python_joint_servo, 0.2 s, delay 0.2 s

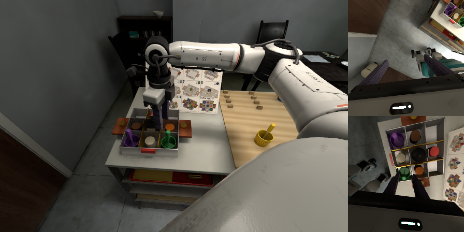R joints 88 47 -85 102 -91 94 21, 466 -218 175, 0 1 -100, 56 -83 0, 44. L joints -1 130 40 99 -40 111 -145, 301 321 497, 0 0 -100, 0 -100 0, 128. Torso joints 396. Base. Head -34 45. Camera 137 -46 568, 59 -40 -70, -57 -82 0
right.servo_j([1.529, 0.815, -1.475, 1.776, -1.584, 1.633, 0.369])
right.gripper.move(0.044)
left.servo_j([-0.024, 2.277, 0.706, 1.728, -0.692, 1.946, -2.527])
left.gripper.move(0.128)
torso.move(0.396)
base.move(0.000, 0.000, 0.000)
head.move(-0.602, 0.781)

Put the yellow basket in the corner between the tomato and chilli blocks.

right.servo_j([1.509, 1.130, -1.466, 1.975, -1.570, 1.620, 0.304])
left.servo_j([-0.024, 2.272, 0.703, 1.741, -0.696, 1.938, -2.522])
torso.move(0.399)
base.move(0.000, 0.000, -0.001)
head.move(-0.600, 0.780)
